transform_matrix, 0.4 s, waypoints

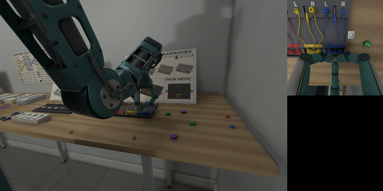R 296 329 41, 0 0 -100, 47 -88 0, 9, tips 0 -13 137, 11 7 137, -11 6 137. Base. Camera 195 -172 255, 20 93 -30, 97 -24 -10
matrix: 0.883 0.469 0.000 0.296 0.469 -0.883 0.004 0.329 0.002 -0.003 -1.000 0.041; gripper: 0.009; thumb: 0.000 -0.013 0.137; index: 0.011 0.007 0.137; middle: -0.011 0.006 0.137
base: 0.000 0.000 0.000

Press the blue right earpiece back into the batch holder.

matrix: 0.883 0.470 0.000 0.342 0.470 -0.883 0.003 0.382 0.001 -0.003 -1.000 0.036; gripper: 0.013; thumb: 0.000 -0.015 0.137; index: 0.013 0.007 0.137; middle: -0.013 0.007 0.137
base: 0.000 0.000 -0.001
